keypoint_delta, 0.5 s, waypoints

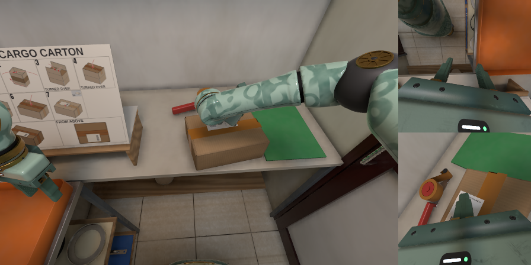R 115 439 460, 40 67 62, 75 15 -64, 0. L -359 397 148, -4 99 -16, -98 -1 17, 55. Base. Head 0 50. Camera 589, 0 77 64, 100 0 0

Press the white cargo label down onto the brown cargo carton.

R512540496491476524504469527 L500500500 B500500500
